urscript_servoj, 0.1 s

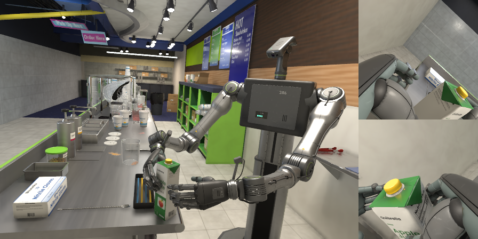R joints 31 23 81 59 -58 30, 791 -221 144, 12 82 -56, 99 -15 0, 61, tips 16 17 148, 24 96 149, 4 96 149, -15 96 144, -33 93 130. L joints 48 -4 50 73 -48 9, 808 -127 174, -15 -96 -25, -99 16 0, 105, tips 18 6 148, 25 -117 149, 5 -117 150, -15 -117 145, -33 -118 125. Torso joints 864. Camera 1430 272 559, -80 -56 -19, -58 81 6
servoj([0.5438, 0.4002, 1.4061, 1.0364, -1.0037, 0.5217]) # right
rq_move(118) # right
set_thumb([0.016, 0.017, 0.148]) # right
set_index([0.024, 0.096, 0.149]) # right
set_middle([0.004, 0.096, 0.149]) # right
set_ring([-0.015, 0.096, 0.144]) # right
set_little([-0.033, 0.093, 0.130]) # right
servoj([0.8435, -0.0618, 0.8723, 1.2704, -0.8408, 0.1543]) # left
rq_move(21) # left
set_thumb([0.018, 0.006, 0.148]) # left
set_index([0.025, -0.117, 0.149]) # left
set_middle([0.005, -0.117, 0.150]) # left
set_ring([-0.015, -0.117, 0.145]) # left
set_little([-0.033, -0.118, 0.125]) # left
set_torso([0.864])

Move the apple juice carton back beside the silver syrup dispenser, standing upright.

servoj([0.5612, 0.4174, 1.4526, 1.0248, -1.0352, 0.5802]) # right
rq_move(152) # right
set_thumb([0.020, 0.051, 0.141]) # right
set_index([0.024, 0.077, 0.147]) # right
set_middle([0.005, 0.085, 0.147]) # right
set_ring([-0.014, 0.091, 0.144]) # right
servoj([0.8390, -0.0623, 0.8814, 1.2665, -0.8429, 0.1585]) # left
set_thumb([0.018, 0.005, 0.148]) # left
set_little([-0.034, -0.118, 0.125]) # left
